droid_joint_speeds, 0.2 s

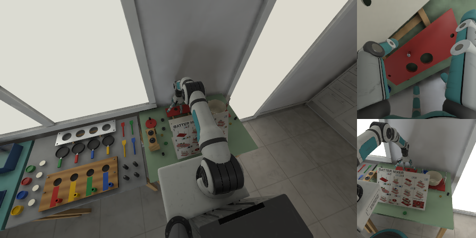R joints 5 79 52 0 48 -4, 744 -55 866, 0 0 -100, 100 -1 0, 128, tips 0 -72 147, 112 -37 130, 43 59 147, -42 58 147, -113 -37 129. Torso joints 860. Base. Camera 12 167 1794, 54 -16 -83, -28 -96 0

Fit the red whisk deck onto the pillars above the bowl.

[0.01, 0.21, -0.20, 0.03, -0.01, -0.03, 0.19, 0.000, 0.000, 0.000, 0.000, 0.000, 0.000, 0.000, 0.000, 0.000, 0.000, 0.000, 0.000, 0.000, 0.000, 0.000, 0.000, 0.000, 0.000, 0.00]
